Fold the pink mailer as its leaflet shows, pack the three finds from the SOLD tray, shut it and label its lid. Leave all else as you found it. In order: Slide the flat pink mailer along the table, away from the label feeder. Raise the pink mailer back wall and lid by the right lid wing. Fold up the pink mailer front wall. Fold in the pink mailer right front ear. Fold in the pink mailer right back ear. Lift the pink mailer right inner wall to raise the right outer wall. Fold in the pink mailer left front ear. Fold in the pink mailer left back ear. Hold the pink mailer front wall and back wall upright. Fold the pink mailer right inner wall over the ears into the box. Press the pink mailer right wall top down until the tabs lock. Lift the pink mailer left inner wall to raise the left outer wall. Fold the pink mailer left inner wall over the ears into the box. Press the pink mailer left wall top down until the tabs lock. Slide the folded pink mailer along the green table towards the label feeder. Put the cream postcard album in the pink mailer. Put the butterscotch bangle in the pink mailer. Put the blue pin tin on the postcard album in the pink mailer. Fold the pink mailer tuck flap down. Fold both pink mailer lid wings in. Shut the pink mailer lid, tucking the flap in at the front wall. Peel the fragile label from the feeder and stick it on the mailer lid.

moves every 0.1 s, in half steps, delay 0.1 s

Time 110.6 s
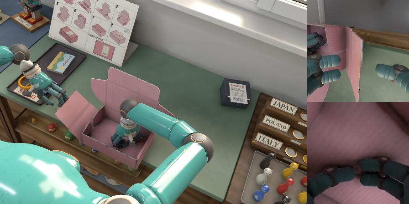C549 R502771420500600501405500470005t500488625i512510626m488510626e551690368 L434740441552582475427558536046t500532629i512469630m488469631e338687420

L473540515489502481500
L447578525480500464500
L453600521483498466500
L480592509490500477500
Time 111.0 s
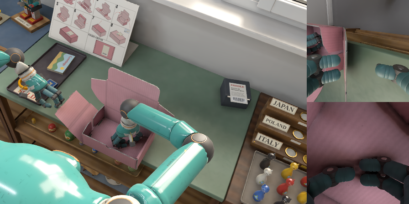C549 R502771420500600501405501470005t500488625i512510626m488510626e551690368 L427751444564570468437572530046t500532629i512469630m488469631e335697414

L516540492492500481500
L545480482491500483500
L559458480489500479500e513516503
L566464484488500473500e520530503
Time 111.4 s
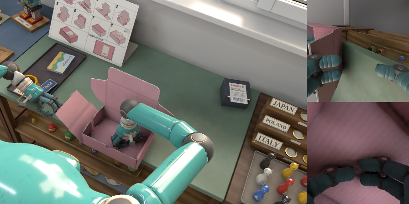C549 R502771420500600501405500470005t500488625i512510626m488510626e551690368 L431756442573559464448581526046t500532629i512469630m488469631e336704413

L573476489488500473500
L577484492487500477500
L581490495491500483500
L582498493494498488500
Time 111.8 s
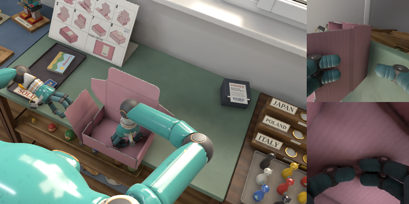C549 R502771420500600501405500470005t500488625i512510626m488510626e551690368 L446749439582540459464591518046t500532629i512469630m488469631e343713414

L580500486498498496500m500500499e544520519
L577500480502500507500e540500527
L565500480509500520500e533478536
L546502483513500528500e525458540
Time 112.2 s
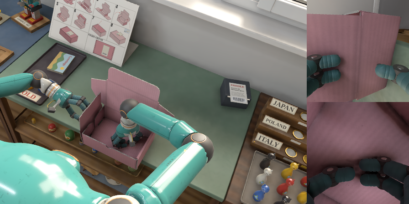C549 R502771420500600501405501470005t500488625i512510626m488510626e551690368 L465749435582539459465592517046t500532629i512469630m488469630e355716420

L529504490517500534500m500500501
L518508494517500536500
L512512494517500536500i500498501
L511512496517500536500i500497502m500499502
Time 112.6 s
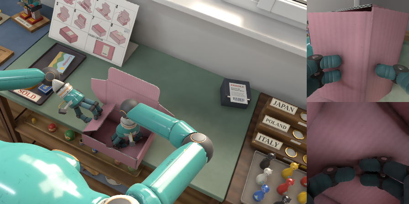C549 R502771420500600501405501470005t500488625i512510626m488510626e551690368 L470750432572559464447580527045t500532629i512471630m488470630e359708427

L509512495517500536500m500498502
L507514495517500536500
L507516495514500537500t500499501
L505516497514500537500
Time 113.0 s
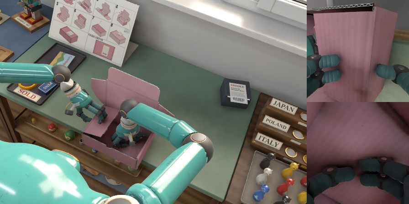C549 R502771420500600501405500470005t500488625i512510626m488510626e551690368 L472752432554580474428560536047t500533629i512468631m488469631e367699433

L504518498517500536500t500500501m500500501
L502522497517500536500t500498500i500502499m500502499
L501524496517500536500t500497499i500503499m500503499
L499524494516500535500
